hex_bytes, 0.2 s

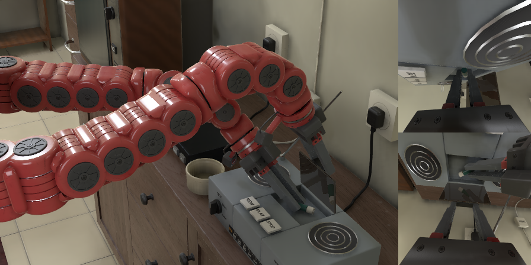R 234 665 1001, 43 88 20, -43 0 90, 40. L 190 757 992, 62 66 -42, 57 -1 82, 13. Camera 839, -1 51 86, 100 1 0

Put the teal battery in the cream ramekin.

7FC80C8027FF8007FF8778058097FA7FF8007FFDDC
